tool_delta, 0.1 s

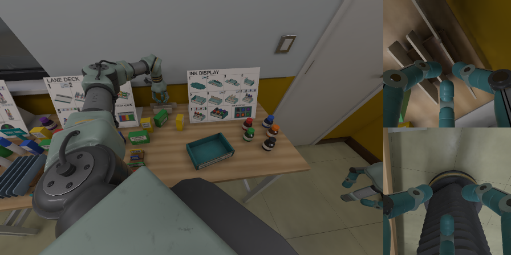R 486 419 112, 0 100 0, -23 0 -97, 40, tips 0 -28 147, 24 14 146, -24 14 147. L -191 488 693, -1 99 13, -6 -13 99, 15, tips 0 16 147, 14 -8 147, -13 -8 146. Base. Head 39 47. Camera 1408, 0 73 68, 100 0 0

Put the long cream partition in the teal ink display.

R500500500500500500501t500500500i500500500m500500500 L500502504500500500501t500500500i500500500m500500500 B500500500 E499500
